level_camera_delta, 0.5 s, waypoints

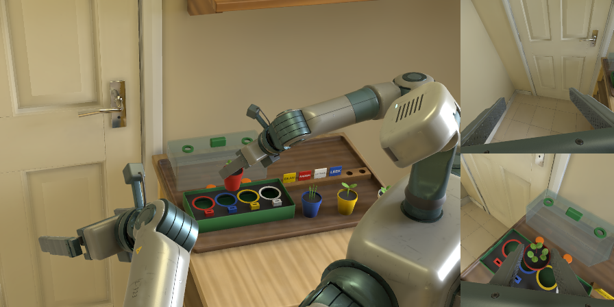R 58 1111 1594, -48 76 44, 68 0 74, 53. L -200 807 967, -56 54 63, 77 6 63, 128. Base. Camera 1248, 3 56 83, 100 -5 0

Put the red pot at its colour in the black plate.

R428520475500500500497 L500500499500500500500 B500500500
